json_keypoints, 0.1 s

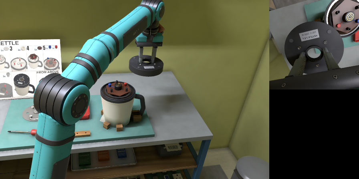R 389 -662 299, 0 0 -100, 41 91 0, 45. Base. Camera -412 10 811, 67 -51 -54, -57 -82 7
{"arm": {"points": [389.2, -662.1, 419.5, 376.1, -691.4, 299.4, 402.4, -632.0, 299.6]}, "base": [0.0, 0.0, 0.000]}

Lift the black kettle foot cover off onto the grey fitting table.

{"arm": {"points": [389.4, -700.8, 391.7, 378.1, -726.2, 271.8, 400.5, -675.7, 271.7]}, "base": [0.0, -0.1, 0.000]}
